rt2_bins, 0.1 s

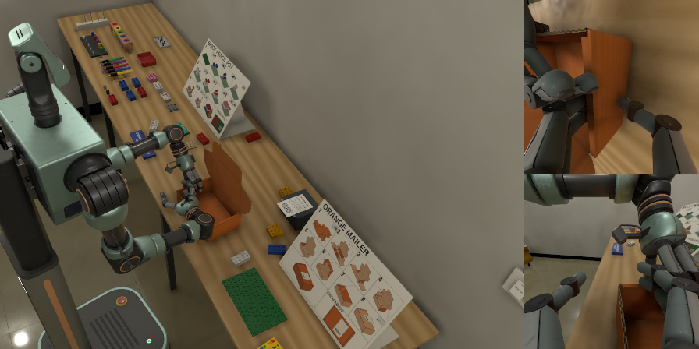R 418 53 846, 10 99 -11, 99 -9 9, 73, tips 0 -45 145, 12 43 146, -12 47 146. L 508 48 798, 1 -59 -81, 8 81 -58, 20, tips 0 18 143, 12 -19 145, -12 -20 146. Base. Camera -194 -1079 2158, 49 53 -69, 77 -63 6

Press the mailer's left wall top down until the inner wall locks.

0 128 128 128 128 128 128 159 128 134 127 128 124 128 128 124 128 128 128 128 128 128 128 103 128 136 127 128 121 127 128 121 128 128 128 128
